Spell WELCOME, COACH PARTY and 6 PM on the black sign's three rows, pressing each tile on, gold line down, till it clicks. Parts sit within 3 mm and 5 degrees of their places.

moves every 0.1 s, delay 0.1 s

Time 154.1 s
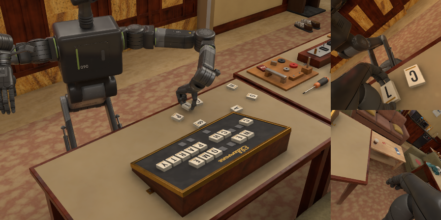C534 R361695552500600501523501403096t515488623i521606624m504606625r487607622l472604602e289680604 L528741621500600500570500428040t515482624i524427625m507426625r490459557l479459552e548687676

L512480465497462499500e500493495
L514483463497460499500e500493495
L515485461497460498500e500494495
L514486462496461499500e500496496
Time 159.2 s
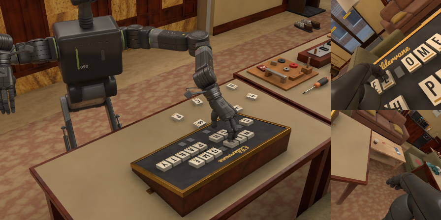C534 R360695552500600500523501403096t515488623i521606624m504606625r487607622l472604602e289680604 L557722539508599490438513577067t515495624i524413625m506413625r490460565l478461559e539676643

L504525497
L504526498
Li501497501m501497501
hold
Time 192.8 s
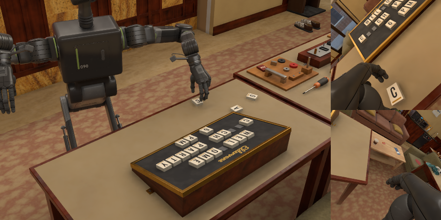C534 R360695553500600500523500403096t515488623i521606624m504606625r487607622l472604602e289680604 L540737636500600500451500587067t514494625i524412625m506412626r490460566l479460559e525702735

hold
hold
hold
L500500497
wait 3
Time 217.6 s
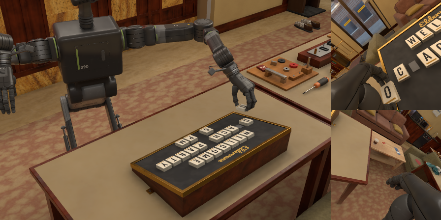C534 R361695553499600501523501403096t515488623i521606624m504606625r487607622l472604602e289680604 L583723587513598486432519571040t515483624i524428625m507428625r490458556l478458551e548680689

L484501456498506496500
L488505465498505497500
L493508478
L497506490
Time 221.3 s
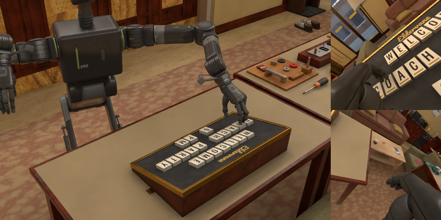C534 R360695553499600500523501403096t515488623i521606624m504606625r487607622l472604602e289680604 L571726573510599488438516577067t515494624i524413625m506412625r490460562l478461558e548678676

L498513502r500500502
L502517497r500500502
L504524496r500500502
L504524497
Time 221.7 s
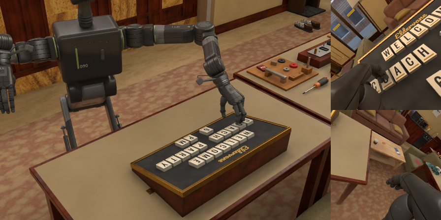C534 R360695553500600500523500403096t515488623i521606624m504606625r487607622l472604602e289679604 L570728574509599488438515577065t515494624i524414625m505414624r490460565l478461559e548679677

L503523498i500497501m502497501
L503523499m502496502
Li500495501
Li501494501m502494502
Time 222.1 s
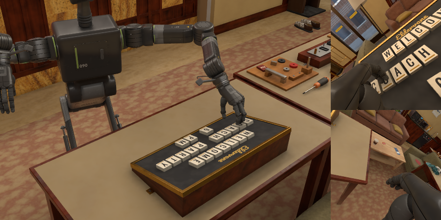C534 R360695553500600500523500403096t515488623i521606624m504606625r487607622l472604602e289679604 L570728573510598485438518576063t515494624i523416625m506416624r490460566l478460559e548679677

L501516501t500504500i501488501m502489502
L499504504t500509500i502480499m502482501
L496492507t500514500i501476498m501475500
L492481510505500503500t501514499i501476495m501471498
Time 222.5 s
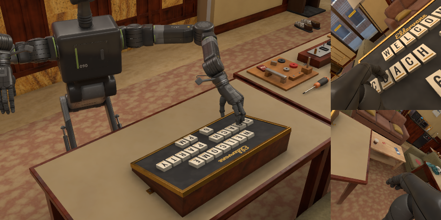C534 R360695553500600501523501403096t515488623i521606624m504606625r487607622l472604602e289679604 L569728575509599488438515577081t515501625i524403626m507407625r490460566l478460559e548679678

L484471517i500493498m500480497
L476465526503500502500t500504499i500502501m499501500
L471466532503500502500i499505502m498510502
L470469533503500502500
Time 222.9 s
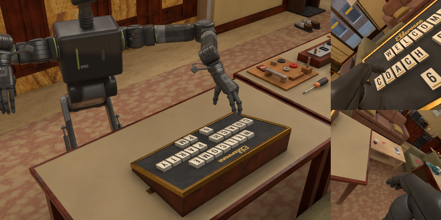C534 R361695552500600501523501403096t515488623i521606624m504606625r487607622l472604602e289680604 L562716582507599492437510577096t515512623i524392623m507387624r490460566l478460559e548677683

L469472532503500502500m500505500
L469473532503500502500m500502500
L468473533502500502500
L468474534502500502500
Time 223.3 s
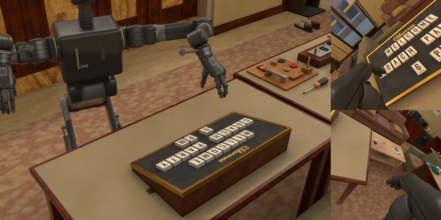C534 R360695553500600500523501403096t515488623i521606624m504606625r487607622l472604602e289680604 L550705596504600495437506577096t515513623i523394624m506394625r490460566l478460559e547677692

L467476534503500503500
L467478534
L468481533503500502500
L470486532
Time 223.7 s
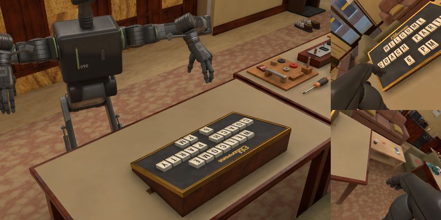C534 R360695553500600500523501403096t515488623i521606624m504606625r487607622l472604602e289680604 L536696610502600498437503577096t515513623i523394624m506394625r490460566l478460559e546677698

L475494526502500502500
L484503516
L493506507
L498504502
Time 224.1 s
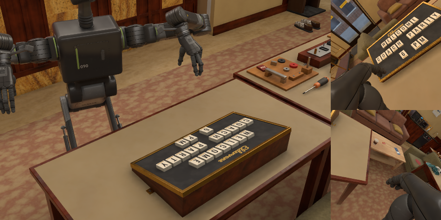C534 R360695553500600500523501403096t515488623i521606624m504606625r487607622l472604602e289680604 L527694620500600500437501577096t515513623i523394624m506394625r490460566l478460559e545678702

hold
L500500499
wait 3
L501500499
L501500498
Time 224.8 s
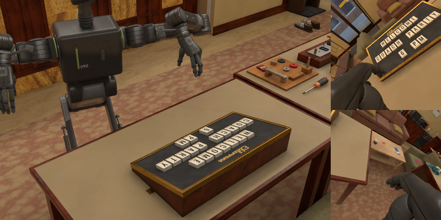C534 R360695553500600500523501403096t515488623i521606624m504606625r487607622l472604602e289680604 L527695620500600500437500577096t515513623i523394624m506394625r490460566l478460559e545678703

hold
L500500499
hold
hold
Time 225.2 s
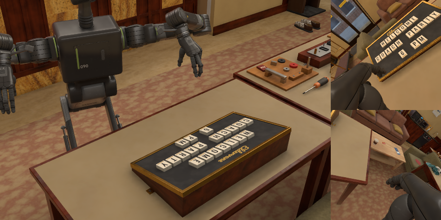C534 R360695553500600500523501403096t515488623i521606624m504606625r487607622l472604602e289680604 L527695619500600500437500577096t515513623i523394624m506394625r490460566l478460559e545678703

hold
hold
hold
hold
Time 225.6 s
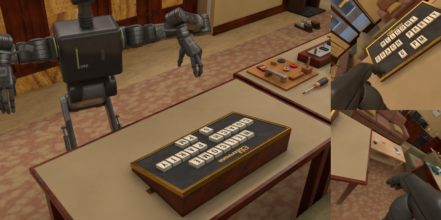C534 R360695553500600500523501403096t515488623i521606624m504606625r487607622l472604602e289680604 L527695619500600500437500577096t515513623i523394624m506394625r490460566l478460559e545678703

hold
hold
hold
hold
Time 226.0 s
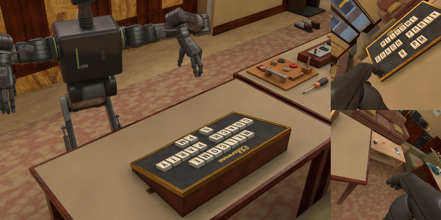C534 R360695553500600500523501403096t515488623i521606624m504606625r487607622l472604602e289680604 L527695619500600500437500577096t515513623i523394624m506394625r490460566l478460559e545678703

done
